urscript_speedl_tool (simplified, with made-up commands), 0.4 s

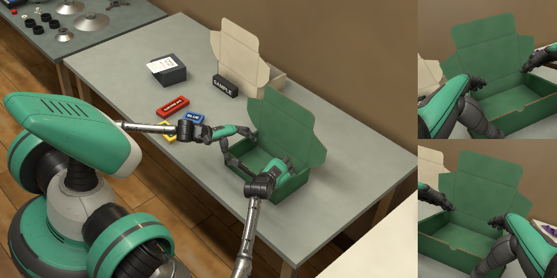R 206 1184 1124, -1 83 55, 70 -39 60, 96, tips 15 -12 123, 21 105 124, 4 106 125, -13 107 121, -28 104 102. L 120 1184 1226, 55 82 -11, -70 39 -60, 96, tips 15 12 123, 21 -106 124, 4 -107 125, -13 -107 122, -28 -104 102. Base. Camera 2066, 1 68 73, 100 -1 0

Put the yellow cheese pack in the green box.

right: speedl(in_tool([0.023, -0.010, -0.049, 0.00, 0.00, 0.00]), a=5)
right: rq_move(1)
right: set_thumb([0.000, 0.000, 0.000])
right: set_index([0.000, 0.000, 0.000])
right: set_middle([0.000, 0.000, 0.000])
right: set_ring([0.000, 0.000, 0.000])
right: set_little([0.000, 0.000, 0.000])
left: speedl(in_tool([0.024, 0.012, -0.049, 0.00, 0.00, 0.00]), a=5)
left: rq_move(0)
left: set_thumb([0.000, 0.000, 0.000])
left: set_index([0.000, 0.000, 0.000])
left: set_middle([0.000, 0.000, 0.000])
left: set_ring([0.000, 0.000, 0.000])
left: set_little([0.000, 0.000, 0.000])
set_base([0.000, 0.000, 0.000])
